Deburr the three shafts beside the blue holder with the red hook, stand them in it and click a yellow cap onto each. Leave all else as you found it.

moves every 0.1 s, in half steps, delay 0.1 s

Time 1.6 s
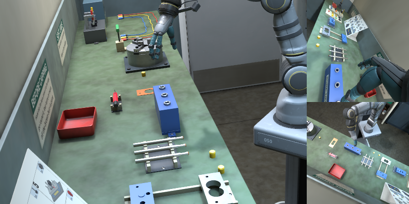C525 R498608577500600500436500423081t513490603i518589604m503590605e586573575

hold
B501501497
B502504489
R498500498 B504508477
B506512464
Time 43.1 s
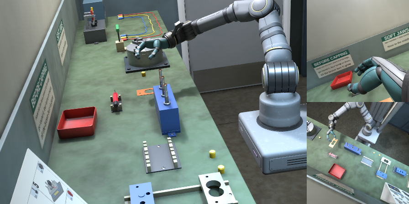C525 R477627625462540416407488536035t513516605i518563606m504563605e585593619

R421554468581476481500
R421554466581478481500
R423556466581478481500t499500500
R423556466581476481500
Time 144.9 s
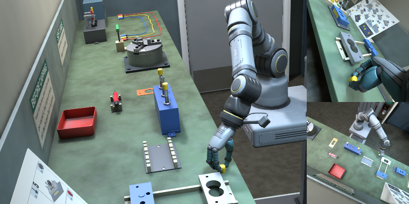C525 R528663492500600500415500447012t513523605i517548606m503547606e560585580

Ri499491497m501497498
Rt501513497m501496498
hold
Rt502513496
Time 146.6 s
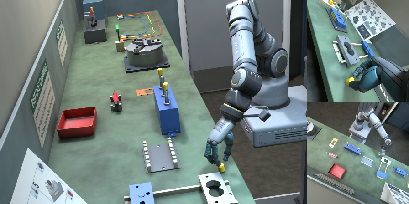C525 R528657492500600500414500448017t512523605i518552606m503552605e561584581

R500492502t500492500
Rt500496500
hold
hold
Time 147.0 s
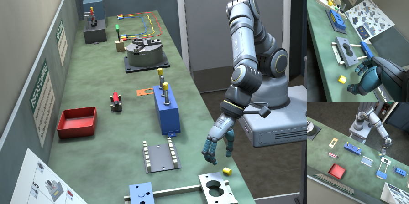C525 R528656492499600500415500448038t512514605i518565605m503564605e561583582

R504502498498490500500t500506500i500495500m500495500
R508506494498480500500
R512510490498468498500i500495500
R514512488500462498500t501504499i500498500
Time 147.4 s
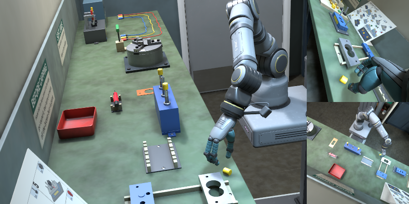C525 R529656491499600499418499443029t512518605i518561605m503560605e561583582

R516512489500462498500t501509498i500495499m500497499
R512510490500466500500t500501500i500499500m500499500
R508506494500476500500t500498500
R504502498t500496501
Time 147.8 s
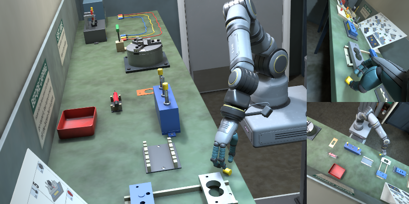C525 R532659489500600500432500427022t513523604i518557605m503558605e559584583

R502500500
hold
hold
R498502502
R498504502498502500500
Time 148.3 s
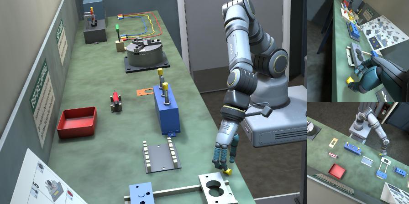C525 R532659489500600500434500425026t513520605i518558605m503558605e558584583

R498512502
R500518502500502500500
R500524502500502500500
R498524502
